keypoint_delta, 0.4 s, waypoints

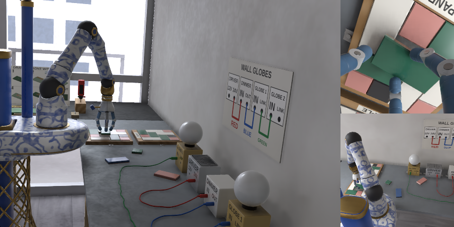R -309 568 2078, 1 99 -11, -21 11 97, 54, tips 0 -45 147, 27 12 151, -28 12 151. Base. Camera 638, 2 22 98, 100 -8 0

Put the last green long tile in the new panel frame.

R491508515499501516500497486t500500500i488498497m512498497 B500500500
